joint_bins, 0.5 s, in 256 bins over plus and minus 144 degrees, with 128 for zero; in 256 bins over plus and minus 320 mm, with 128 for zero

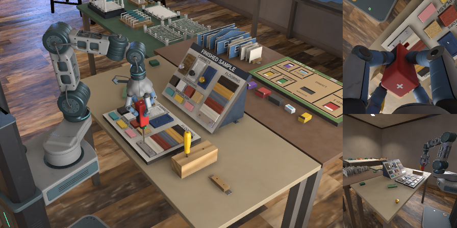R joints -31 81 -11 120 -1 70 -37, 377 -121 232, 2 -1 -100, 98 -21 2, 35, tips 0 -27 156, 27 0 156, 0 27 157, -27 0 156. Torso joints 575. Base. Camera -488 -1103 1137, 59 56 -58, 68 -73 -1

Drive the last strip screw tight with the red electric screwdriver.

132 129 130 127 127 128 124 32 128 128 128 128 128 128 128 128 128 128 128 128 128 128 128 128
